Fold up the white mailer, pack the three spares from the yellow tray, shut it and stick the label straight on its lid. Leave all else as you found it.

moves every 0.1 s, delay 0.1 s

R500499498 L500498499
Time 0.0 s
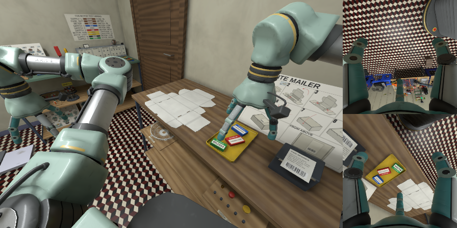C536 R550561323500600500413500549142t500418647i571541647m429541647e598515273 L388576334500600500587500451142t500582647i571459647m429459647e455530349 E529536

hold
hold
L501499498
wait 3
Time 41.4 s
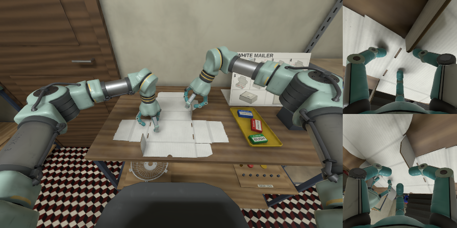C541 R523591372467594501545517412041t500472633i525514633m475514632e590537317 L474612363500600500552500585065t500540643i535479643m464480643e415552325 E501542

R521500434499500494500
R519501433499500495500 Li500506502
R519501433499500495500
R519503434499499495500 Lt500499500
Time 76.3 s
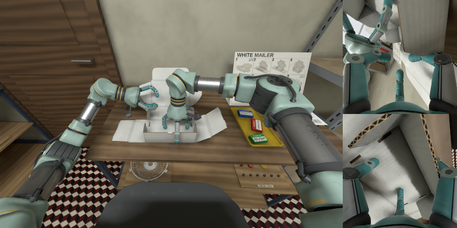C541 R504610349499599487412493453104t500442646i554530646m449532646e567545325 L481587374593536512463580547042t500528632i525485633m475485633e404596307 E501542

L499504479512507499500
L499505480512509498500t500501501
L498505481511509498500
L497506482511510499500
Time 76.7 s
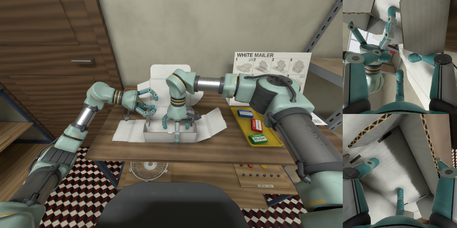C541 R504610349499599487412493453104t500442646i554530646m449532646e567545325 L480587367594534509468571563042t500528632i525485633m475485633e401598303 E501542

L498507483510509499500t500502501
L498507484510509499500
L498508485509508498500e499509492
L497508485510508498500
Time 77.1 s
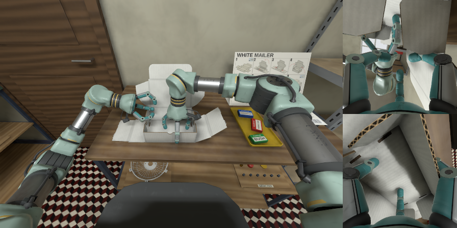C541 R504610349499599487412493453104t500442646i554530646m449532646e567545326 L479588362595532504476561575042t500529632i525485633m475485633e399600301 E501542

L497510484512509498500
L497511483513510498500
L498510485509508498500
L499509489
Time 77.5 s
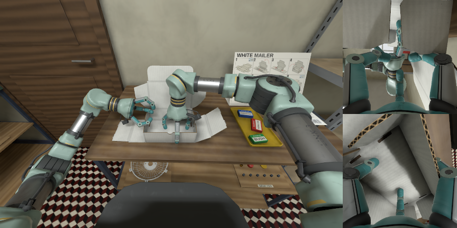C541 R504610350499599487412493453104t500442646i554530646m449532646e567545326 L478591357595531499485549586042t500529633i525485633m475485633e397602298 E501542

L501509495
L503510500499501500500
L504510502
Li506501502
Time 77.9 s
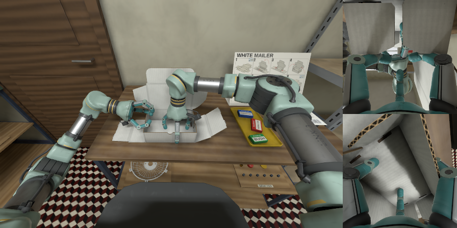C541 R504610350499599487412493453104t500442646i554530646m448532646e567545326 L477591355595530497488546588040t500528632i521484631m475485633e397602298 E501542

hold
Lt500503501i507502502
Li508502502
hold
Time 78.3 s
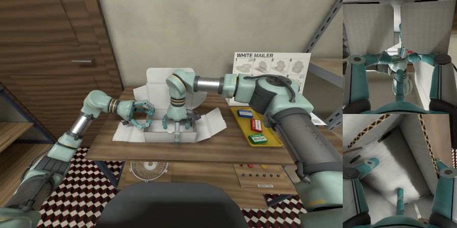C541 R504610350499599487412493453104t500442646i553530646m449532646e567545326 L478592356595531497487546588040t500528632i521484632m475485633e397602299 E501542

Lt500503501i509503502
L502510500t500492501i499505501m508504500
L501512500t500490500i498505500m510506500
L501514500499500500500t500495500i498505500
Rm500498501 L501514500t500498500i498505501
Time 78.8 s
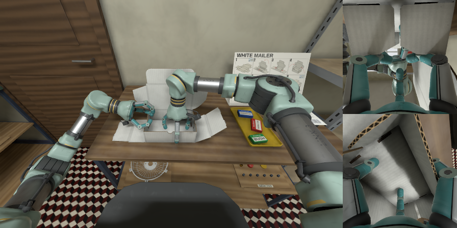C541 R504610350499599487412493453103t500441646i552530646m449532646e567545326 L478593356595531497487547588026t500520633i516486632m482489633e397602299 E501542

L501514499499500501500t500499500i499505501
hold
L500513500t500496497i494509495m510505494
Lt500490493i487513488m517509487
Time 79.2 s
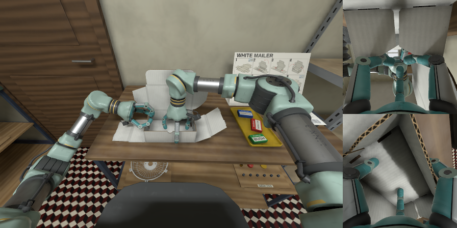C541 R504610350499599488412493453103t500441646i551530646m449532646e567545326 L478593356594533497487545589019t500517632i512487632m485491633e397601299 E501542

Li489512490m514508489
L501511499496499499500t500497500i498505499m503502498
Lt500502503i502501502m500498502
Lt500504504i504499503m498497503
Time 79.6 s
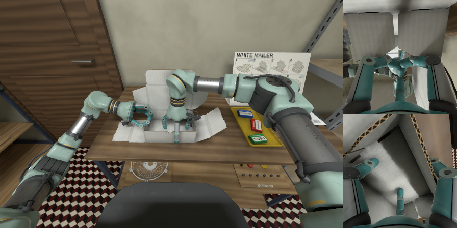C541 R504610350499599488412493454103t500441646i551530646m449532646e567545326 L477594356594534498487544589000t500509628i505495627m493497627e397601299 E501542

Lt500505503i505499503m497497503
Lt500505503i506499504m496497503
Lt500505503i507499504m497497502
Lt500505503m497498502
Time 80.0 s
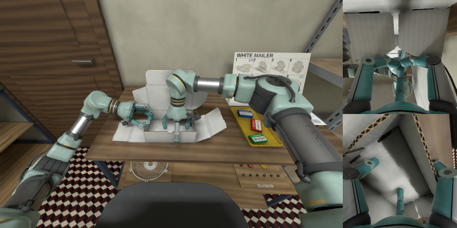C541 R504610350499599488412493453103t500441646i551530646m449532646e567545326 L477594356594534498486544589005t500511629i506494628m489494631e397601299 E501542

R502509498 Lt500506503i508498503m498498501
R502490496497498500500 Lm498499501
R502467493497497500500t500501500i498498500 Li508499504
R502444491t500499500i500499500
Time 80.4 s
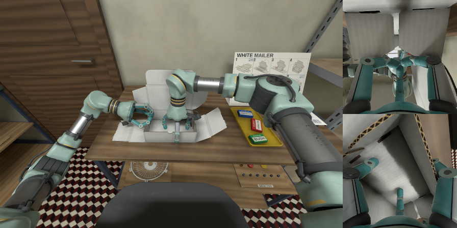C541 R504607348500599486412493452103t500441647i551530646m448530647e567543325 L477593355594534497486545588008t500511629i506492629m487492632e396601298 E501542

R501431490i501500500m499500500
R501434491m499500500 Li508500503
R500444494
R500463497
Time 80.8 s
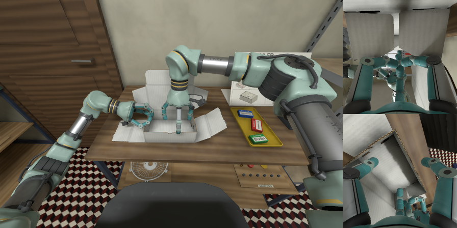C541 R504588346499599486413492451103t500440647i551530646m448530647e568532323 L477593355594534498486545588009t500511629i506492629m486492632e396601298 E501542

R500481498 Lm499499500
hold
hold
hold
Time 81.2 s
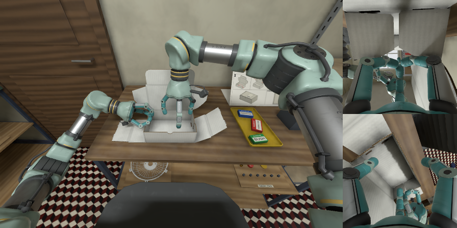C541 R504581345499599485413492451104t500440647i552530646m448530647e567526322 L477593355594534498486545588010t500511629i506492629m486491632e396601298 E501542

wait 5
R511499502502493502500t500509500i492496500m507496500
R521498505504485505500t500513500i489494500m510494500 L502511500
R530497507506480507500i489494500m510494500 L502511501
R532496507507478507500t500506500i495497500m509495500
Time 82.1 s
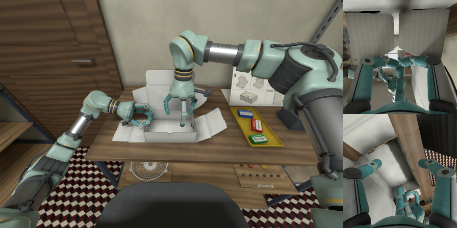C541 R510581347497599488420491440083t500451647i542525646m456525647e573526320 L477593355594534497486545588010t500511629i507492629m486491632e396601298 E501542

R533496504508478507500t500503500i496497500m504498500
R534496501509478506500t500499500i499500500m501500500
R535497498509478506500t500507499i490494499m509495498
R536497496509478505500t500503500i498499500m502499500
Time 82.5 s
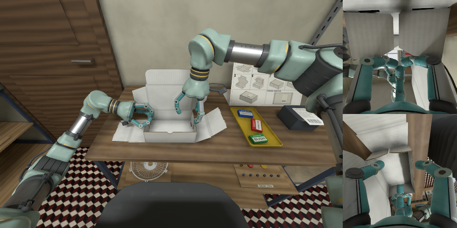C541 R520580348491600497439492421074t500454647i538522646m462522646e587526316 L477593356594534498486545588010t500511629i507491629m486491632e396601298 E501542

R536497497509477505500t500509499i490494499m510494499
R535497498509477504500t500499500i503502500m497501500
R534497502509478504500m497502500
R532497505509478503500i505503501
